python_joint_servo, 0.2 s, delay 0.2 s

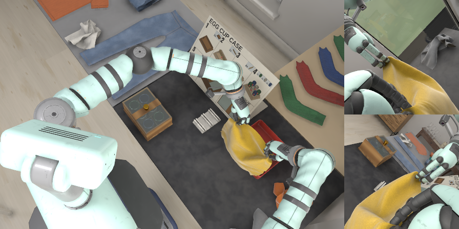R joints 62 35 -30 60 124 -107 -32, 569 -165 263, 1 3 -100, -3 100 3, 0, tips 13 36 102, 18 46 104, 3 45 104. L joints 87 32 -80 60 141 -64 -36, 563 1 264, 0 -3 -100, -6 100 -3, 0, tips 12 -37 102, 16 -48 105, 3 -46 104. Torso joints 320. Base. Camera 122 -228 1228, 24 36 -90, 82 -57 0
right.servo_j([1.083, 0.618, -0.523, 1.045, 2.166, -1.869, -0.567])
right.gripper.move(0.000)
right.move_thumb(0.013, 0.036, 0.102)
right.move_index(0.018, 0.046, 0.104)
right.move_middle(0.003, 0.045, 0.104)
left.servo_j([1.510, 0.550, -1.402, 1.040, 2.459, -1.121, -0.631])
left.gripper.move(0.000)
left.move_thumb(0.012, -0.037, 0.102)
left.move_index(0.016, -0.048, 0.105)
left.move_middle(0.003, -0.046, 0.104)
torso.move(0.320)
base.move(0.000, 0.000, 0.000)

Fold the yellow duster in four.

right.move_thumb(0.015, 0.047, 0.098)
right.move_index(0.017, 0.038, 0.101)
right.move_middle(0.003, 0.043, 0.103)
left.move_thumb(0.015, -0.048, 0.098)
left.move_index(0.017, -0.036, 0.100)
left.move_middle(0.004, -0.043, 0.102)
